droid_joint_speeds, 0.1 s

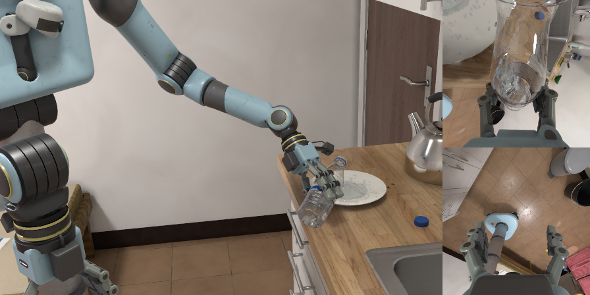R joints 30 0 86 0 -115 0, 516 -241 189, 0 0 -100, 0 -100 0, 104. L joints -3 36 76 75 -36 -137, 490 443 59, 71 -27 -66, 65 -13 75, 57. Torso joints 703. Camera 1047 -493 644, -63 68 -37, 75 66 -8

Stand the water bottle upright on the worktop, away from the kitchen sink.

[0.00, 0.00, 0.00, 0.00, 0.00, 0.00, 0.00, -0.24, 0.22, 0.54, -1.20, -0.02, 1.02, 0.50, 0.000]
